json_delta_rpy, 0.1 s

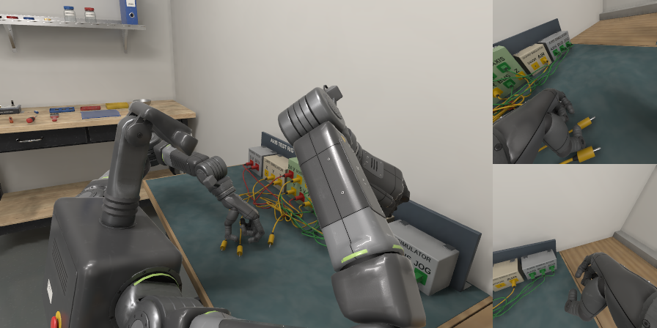R 441 -313 272, 39 27 -88, 57 -82 0, 13, tips 17 27 106, 18 67 108, 6 44 75, -10 40 67, -21 39 60. L 408 9 20, -25 -26 -93, -72 69 0, 13, tips 17 -27 106, 17 -67 107, 6 -43 74, -10 -40 66, -21 -39 60. Base. Camera -39 -573 531, 57 74 -35, 79 -61 2

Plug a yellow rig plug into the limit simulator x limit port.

{"left": {"position": {"x": -1.8, "y": -1.1, "z": -6.8}, "rotation": {"roll": -0.2, "pitch": -0.1, "yaw": 0.6}}}
